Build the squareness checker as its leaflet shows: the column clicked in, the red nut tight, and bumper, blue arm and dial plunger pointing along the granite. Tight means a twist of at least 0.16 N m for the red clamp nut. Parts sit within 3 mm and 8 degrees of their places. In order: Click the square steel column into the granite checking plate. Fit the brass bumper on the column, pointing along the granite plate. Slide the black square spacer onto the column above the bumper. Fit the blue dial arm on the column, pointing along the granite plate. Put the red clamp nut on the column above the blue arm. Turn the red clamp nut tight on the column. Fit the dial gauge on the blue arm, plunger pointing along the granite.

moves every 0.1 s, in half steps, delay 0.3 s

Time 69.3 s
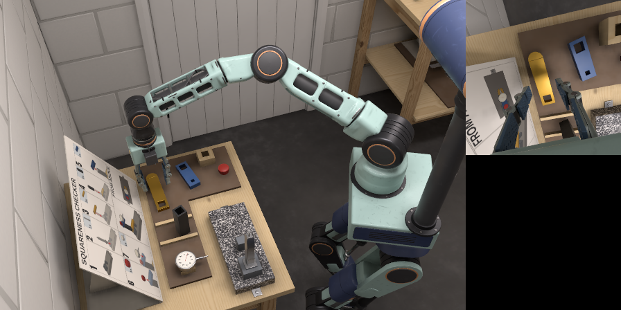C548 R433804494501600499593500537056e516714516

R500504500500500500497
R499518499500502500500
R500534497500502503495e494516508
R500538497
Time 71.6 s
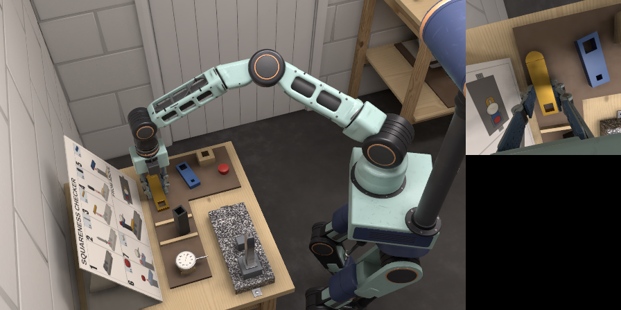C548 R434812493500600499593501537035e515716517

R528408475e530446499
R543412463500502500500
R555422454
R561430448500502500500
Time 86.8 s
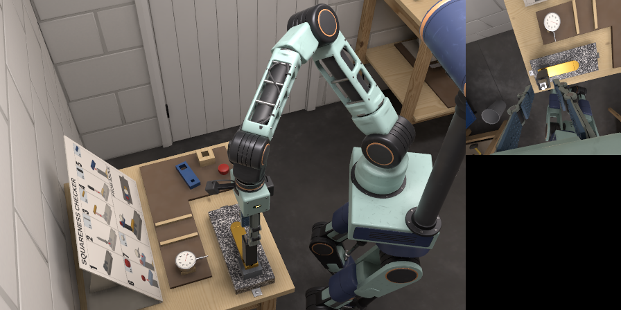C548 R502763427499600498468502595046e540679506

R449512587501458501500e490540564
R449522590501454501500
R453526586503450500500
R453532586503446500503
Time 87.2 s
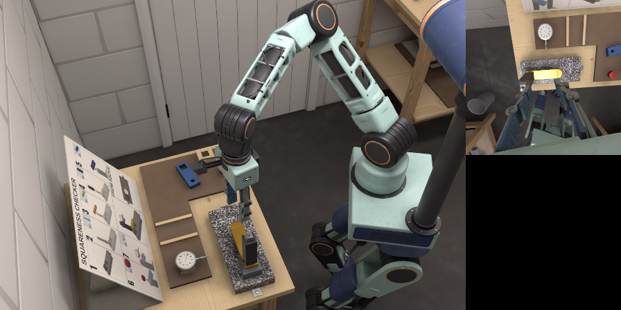C548 R494758441500600498448502585051e541682515

R453534583501444501500e488556554
R451538585501442501500e490560552
R453540583501442501500e491558545
R457542579501442501500e494554540
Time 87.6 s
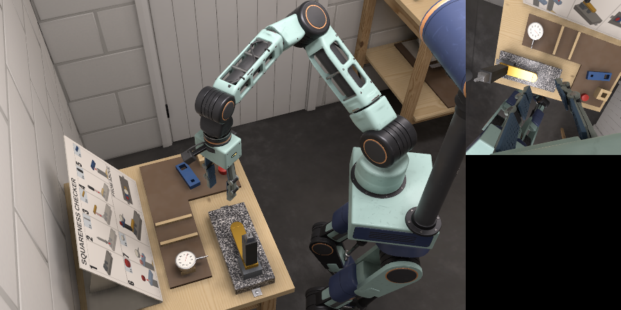C548 R484764460500600498420501559054e539692528

R456546580501440501500e494554537
R454548579501442501503e494554531
R457550576501446501500e496552527
R459554575501448501500e497550525
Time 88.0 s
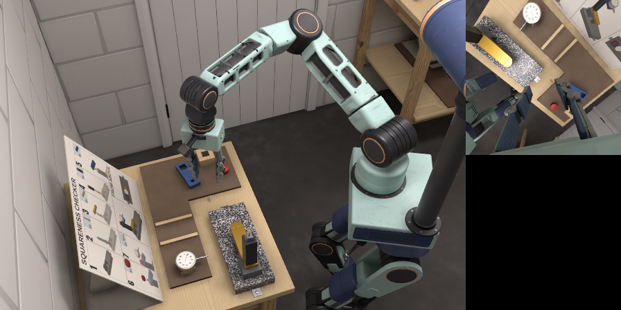C548 R473773478500600498402500518054e538706539

R459560572503450503500e496550521
R463566568503454503500e496550518
R467568558501462501500e496548516
R473568547501470501500e494544511
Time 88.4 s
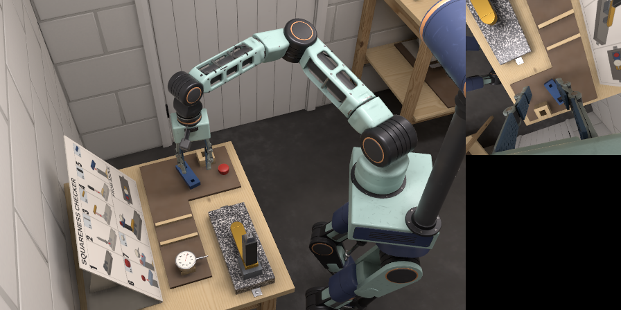C548 R463786497500600498404499473057e536721547

R483560528501478501500
R493544513501486501500
R497520503
R500508500501498501500
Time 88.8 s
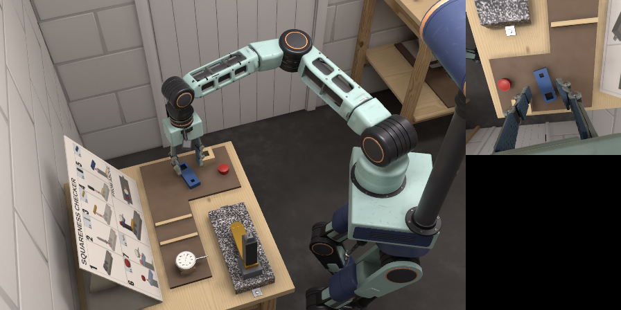C548 R457801507500600498413499451057e535730550

hold
hold
R497516500500500500497
R497534500500500500491
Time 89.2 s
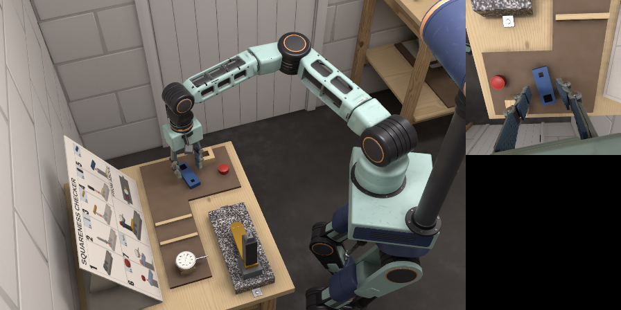C548 R457804508499600499414499448057e535731550

R497540500
R500532500e503522506
R500518500
hold
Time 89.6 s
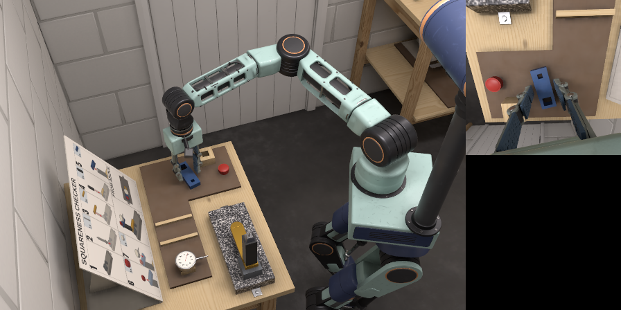C548 R456810508500600499414499448048e534734550

hold
R500498500499498501460
R500500500499498501460
R500500500500500500460
R500500500501500499462
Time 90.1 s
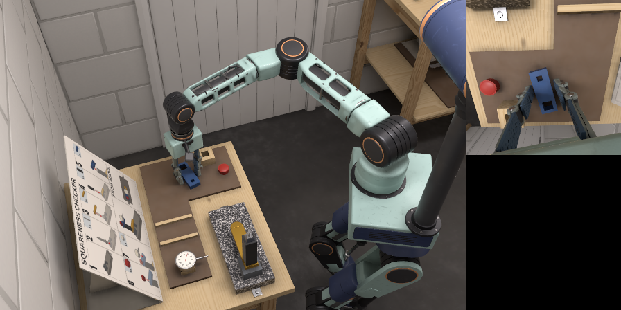C548 R456812508499600499414499448048e535736550

hold
R500500500500500500500
hold
hold
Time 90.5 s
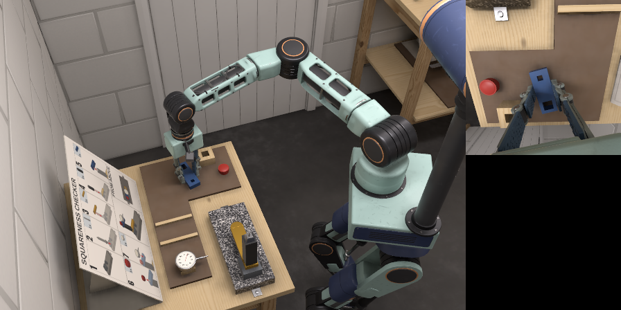C548 R456812508499600499415499448035e534736550

R500474500
R501446499500504500500
R506424492500522500500e506460494
R511416483500544500500e506454492
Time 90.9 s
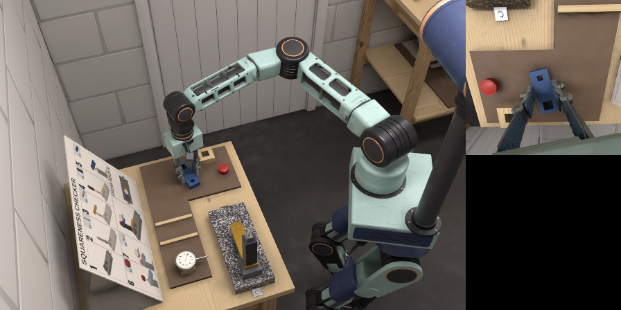C548 R456812508499600499415499448035e534736550

R517420472500558500500e506450489
R523428461500564500500e506448486
R526440455499566499500e506448483
R527450456499566499500e506454483
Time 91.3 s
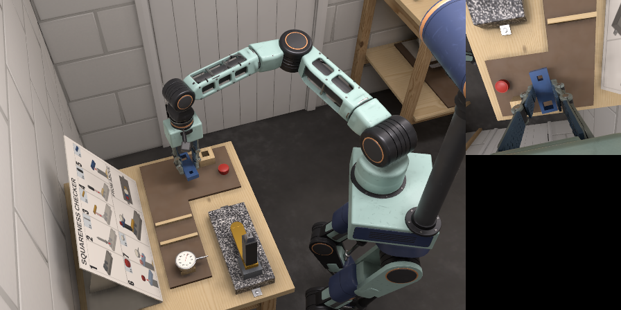C548 R458797506499600499407498463035e536728549

R527456456499568499500e506458483
R526460455500570500500e506456480
R526464455500568500500e506458480
R526468455499566499500e507458479
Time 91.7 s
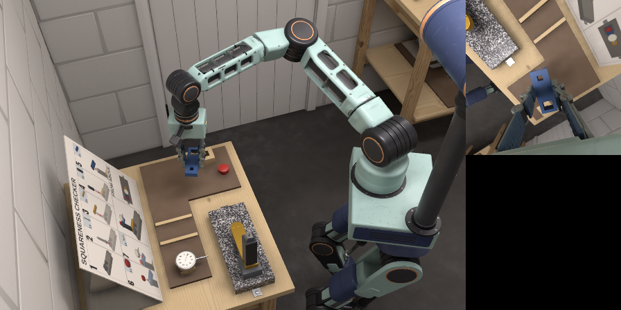C548 R464782496499600499402499518035e538714545

R527470456499568499500e509458477
R527472456499568499500e510458476
R526472455500568500500e511456472
R526472455500570500500e511454469
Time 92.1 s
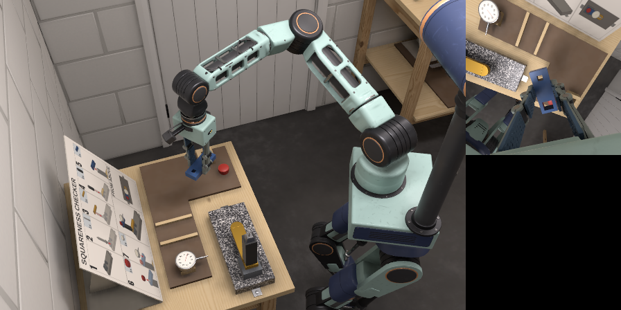C548 R469776487499600500419499559035e539707542

R527476453499568499500e514456469
R527476456497568500500e516456468
R529476455499568501500e517456466
R529478452500568500500
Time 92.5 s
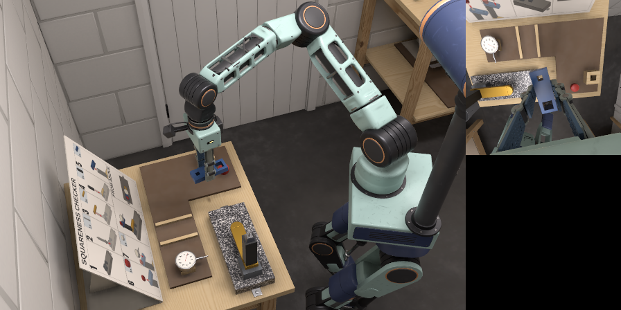C548 R475769476499600500466499594035e542694533

R529480449499568499500
R529480449499566499500
R531478446499568501500e523458455
R533478445500568500500e524460453
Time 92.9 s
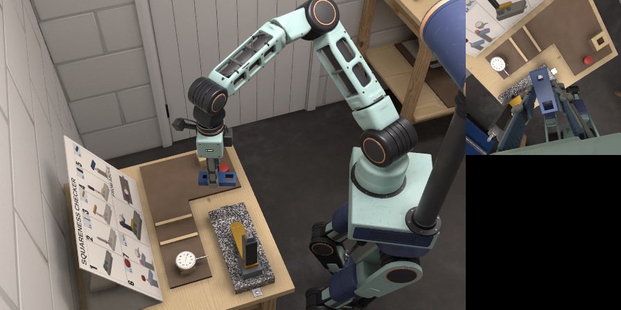C548 R481765467499600500511500599035e545687527

R536480442500568500500e526460446
R537482438500566500500e529462444
R540484432499566501500e529464441
R541486431497562500500
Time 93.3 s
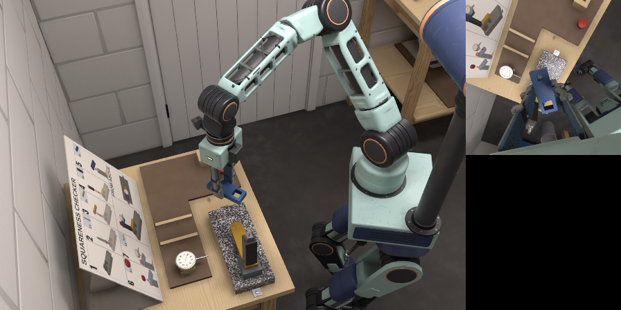C548 R488760454500600500563500577035e551675513

R533496445499546499500
R523506461499530499500
R510508479500514500500
hold
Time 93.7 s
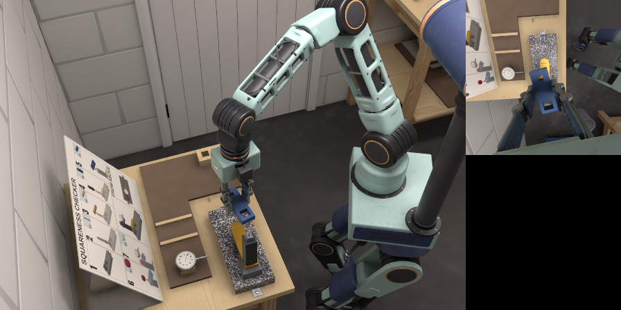C548 R496757441500600500590500544035e556669503

hold
hold
R501508499
R501518499499500501500
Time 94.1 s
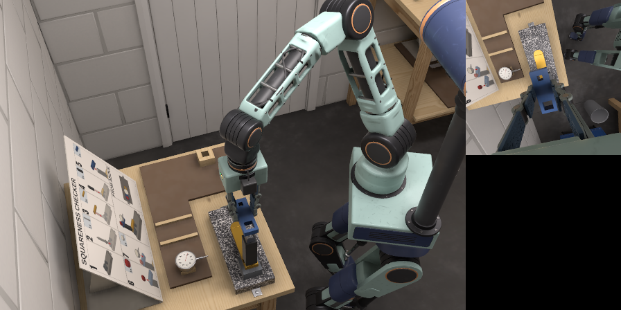C548 R499759436500600500595500531035e557668499

R501522499
R500520500
R499522499
R499522499e484508507
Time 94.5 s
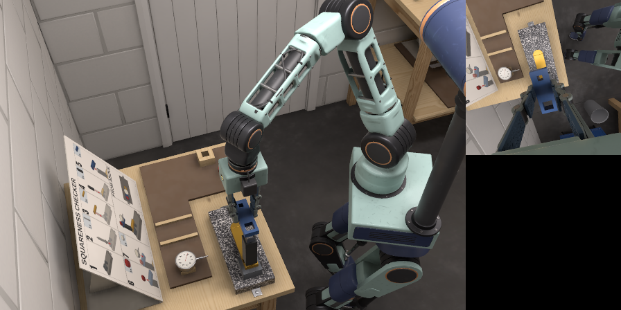C548 R499761435500600500595500531035e556668499

R500520500e486508506
R500520500
R500518500
R500512500
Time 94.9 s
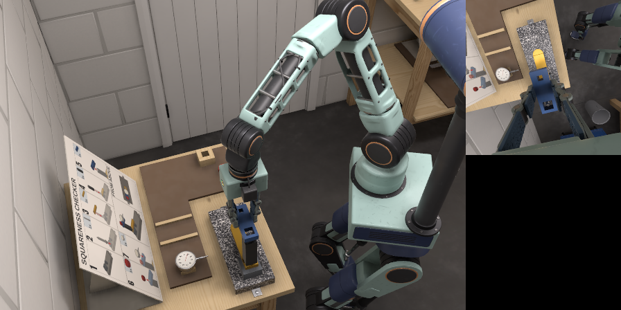C548 R499766435500600500595500531035e554669499

R500506500
R500502500500500500500
R500502500
hold
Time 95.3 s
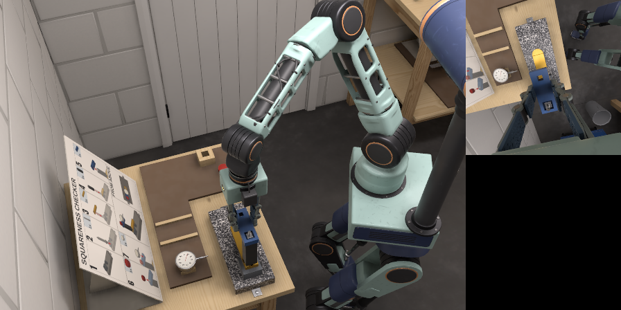C548 R499769435500600499595500531035e553670499

R500500500500500500500
hold
hold
hold
R500500500500500500517
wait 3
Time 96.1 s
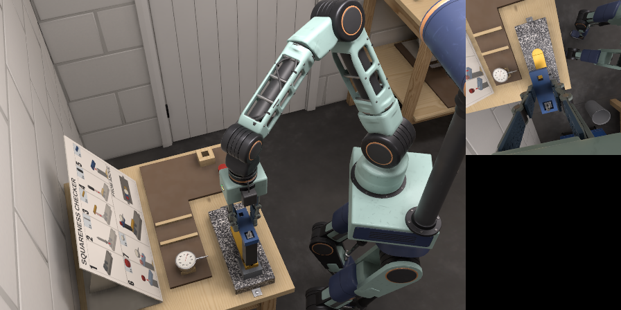C548 R499769435500600499595500531035e552670500

hold
hold
R500478500
R499456507500496500500
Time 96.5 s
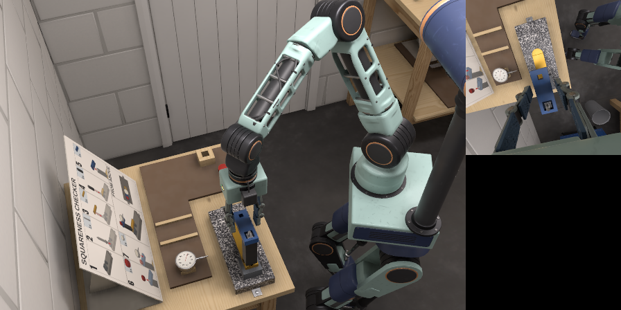C548 R499769435500600499595500531052e552670500

R493460538500482500500e521496524
R485480571500468500500e515506550
R481500592501454499500e510516567
R481514597501446499500e501526575
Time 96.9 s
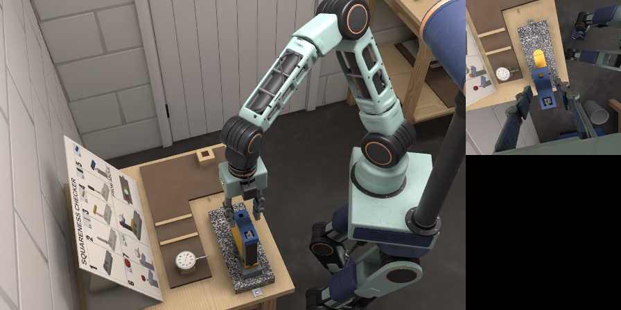C548 R499763437500600499594501534052e555669500

R481524595501440499500e497534579
R481528592501438499497e494540576
R483532588501436499500e493544575
R483534582500436500500e494548571
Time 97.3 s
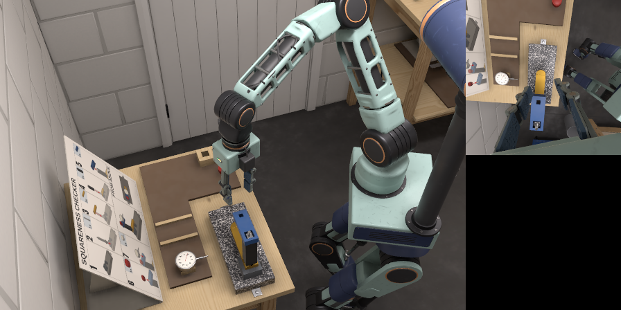C548 R495764456500600499576501565052e558672513

R484534578500436500500e495550566
R485534576503436500500e498550561
R484536575503436500500e498552558
R485540573500438500500e500554554
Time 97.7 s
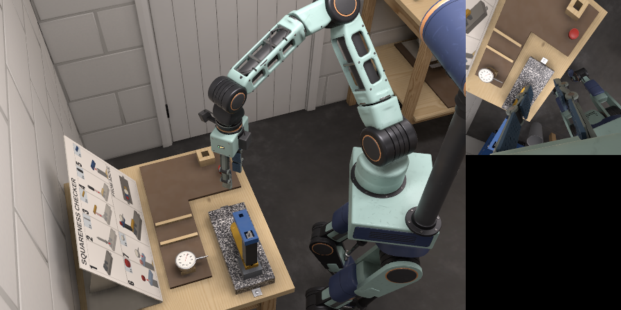C548 R491772477500600498531501595049e557684534

R485544573500438500500e503556551
R485548576501438501500e505558548
R484556578501438501500e505560545
R485562576503440500500e504560541
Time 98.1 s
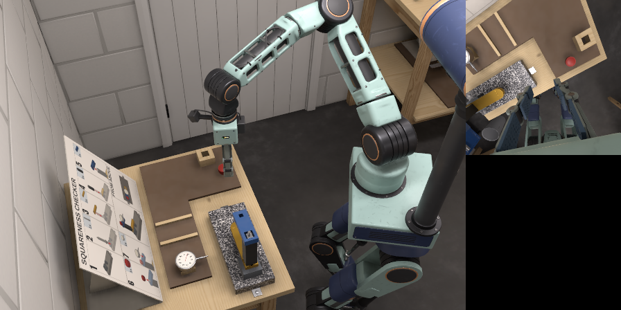C548 R487780494501600499483502599049e557697547

R486568565503448500500
R488570551500456500500
R493560532500468500500
R497542517501482501500e499528513
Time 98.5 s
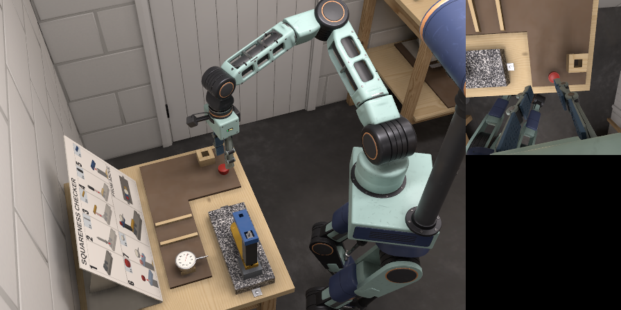C548 R484794510501600499443501582049e558710556

R499520504501492501500
hold
hold
hold
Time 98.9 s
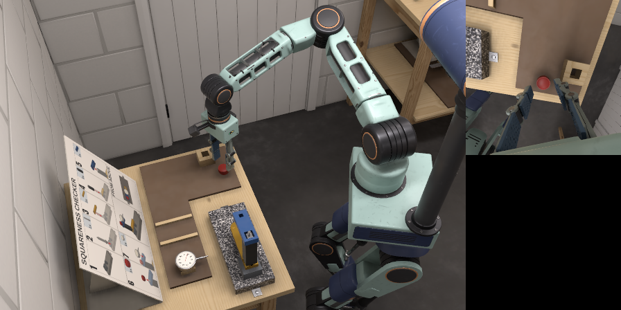C548 R483803514501600499430501572049e557716558

R500518497500500503500
R500536497500500503496
R500538500
R500532500
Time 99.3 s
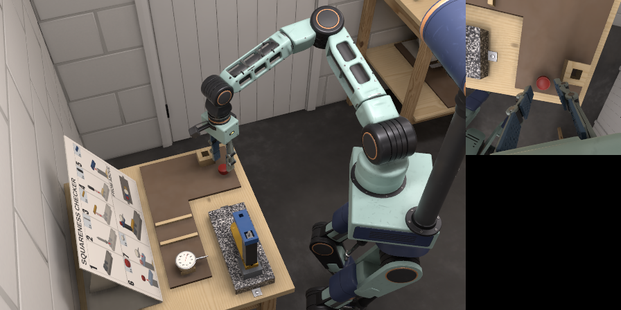C548 R483805514500600500430500571049e557717559

R501516499
hold
R500500500
R500500500500502500460
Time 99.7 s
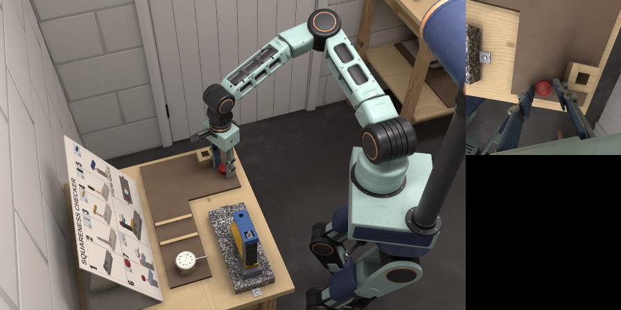C548 R483811514499600499430500571045e556720559

R500500500500502500460
R500500500500500500460
R500500500500498500463
hold
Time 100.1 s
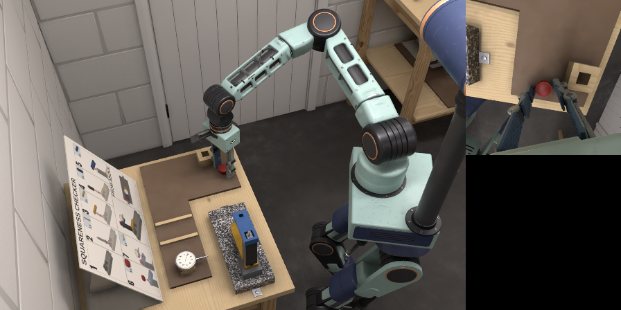C548 R483812514499600499431500572037e556720559

hold
hold
hold
R500474500e507496501
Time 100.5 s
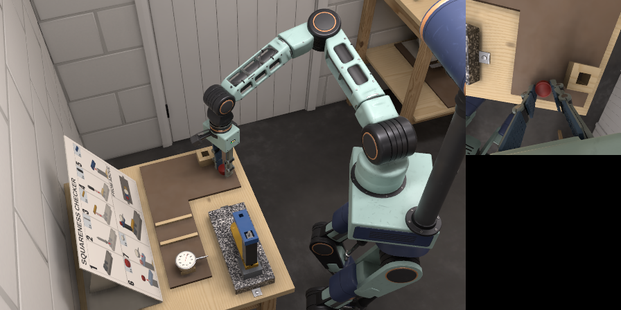C548 R483812514499600499430500571032e556720559

R500448500
R503428492500488500500
R504418479500474500500e509468489
R509418460500460500500e499474487
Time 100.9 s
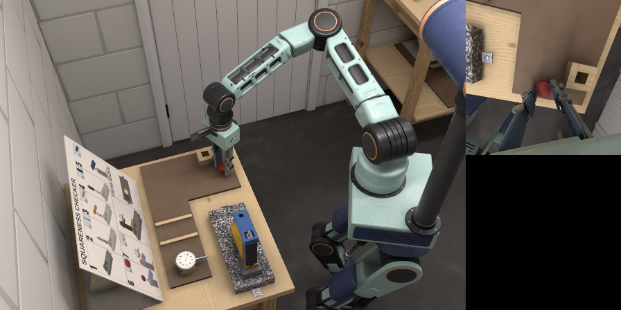C548 R483806514499600499430500571032e558718559

R512420443500450500500e493474484
R516426428501440499500e480478480
R517436421500436497500e472484477
R516448422499436499500e468492479
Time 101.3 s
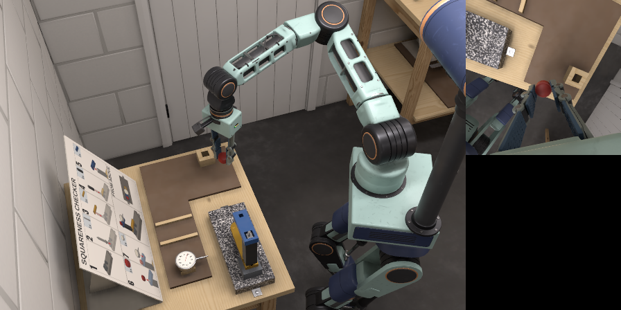C548 R485790508498600499415499553032e559713557

R516454422499436499500e465496479
R517458421499436499500e459498476
R516462422500436500500e458498471
R516466422500434500500e455500469
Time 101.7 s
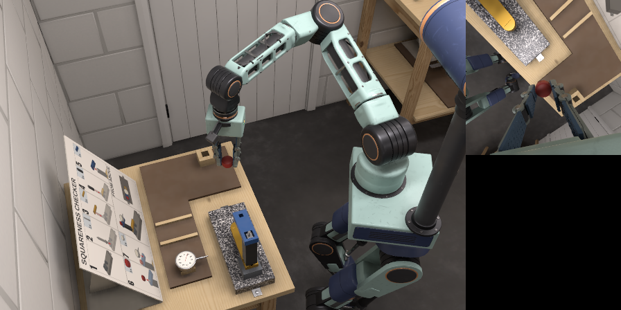C548 R488776491498600499400499507032e554708553

R517468421499434499500e452502466
R517470421499436499500e451502462
R517470418500436500500e449502454
R519472414500436500500e447500446
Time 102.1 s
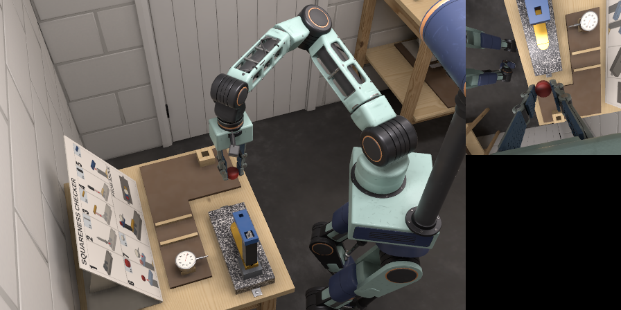C548 R492768473499600499409499458032e545708547

R519472408500434500500e445498439
R522474405500436500500e457482433
R522476403499440499500e468470428
R522482403497446500500
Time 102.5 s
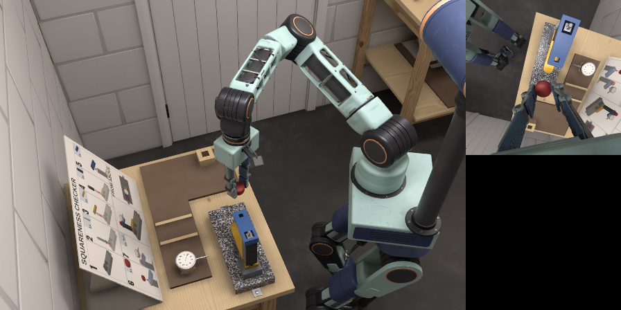C548 R497761453500600499445499416032e530708533

R519490411499456501500
R513500431499468501500
R510508453499482501500
R504506479497492500500
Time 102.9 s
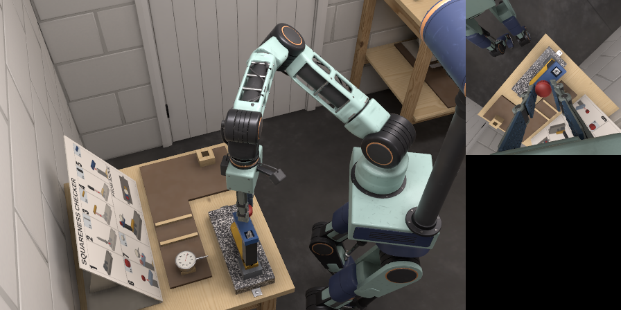C548 R501757432500600499483499401032e522703516

R501502496
hold
hold
R499508501
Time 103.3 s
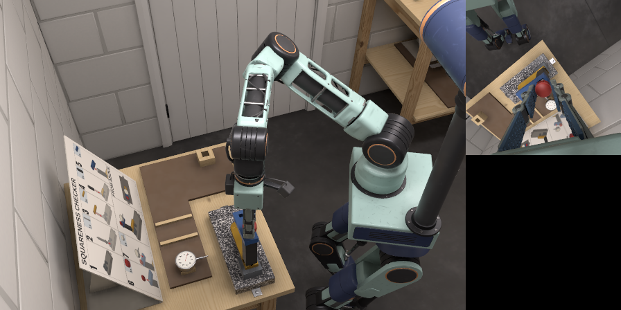C548 R503758425500600499492499400032e520703511

R499516504501500499500
R500516503
R500514500
R500512500e494510500
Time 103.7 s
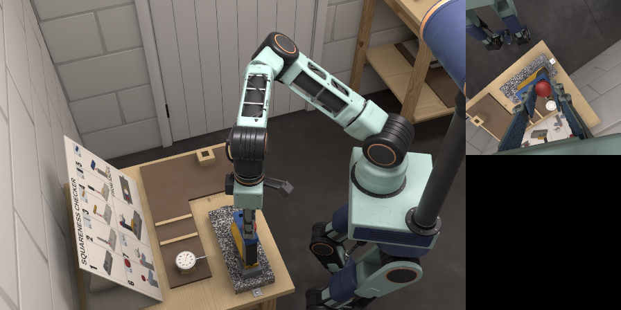C548 R502760426500600499492499400032e520704512

R500512500
R500512500
R500512500
hold
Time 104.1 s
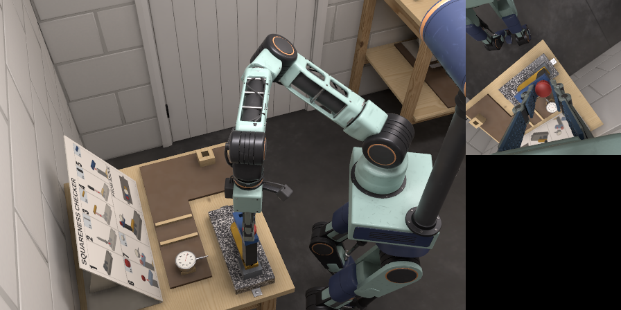C548 R502763426500600499492499400032e519706512

hold
R499506501500548500500
R499506501500594500500e525460500
R499506501501610501500
